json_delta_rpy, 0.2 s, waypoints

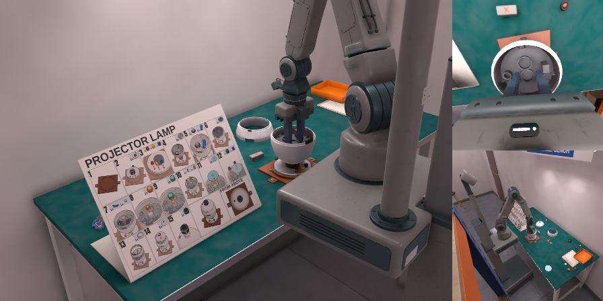R 363 -108 111, 0 0 -100, -17 -99 0, 35. Base. Camera -414 937 790, 63 -61 -48, -72 -69 -5

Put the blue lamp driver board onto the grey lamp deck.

{"arm": {"position": {"x": 0.1, "y": 1.0, "z": 23.9}, "rotation": {"roll": -0.3, "pitch": 0.1, "yaw": 0.5}}, "base": {"forward": 0.3, "left": 0.0, "turn_left": 0.0}}
